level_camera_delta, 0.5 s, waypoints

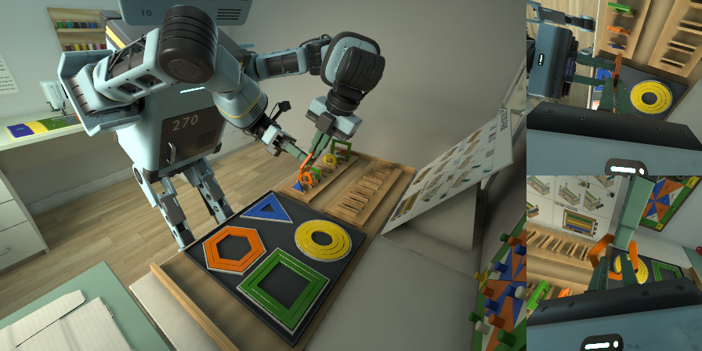R 114 297 574, 72 34 -61, -43 -47 -77, 21. L 131 263 560, -27 94 22, 71 35 -61, 5. Base. Camera 1253, 0 51 86, 100 1 0

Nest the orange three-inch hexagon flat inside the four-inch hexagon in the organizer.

R501501498500500501516 L500500500500500499515
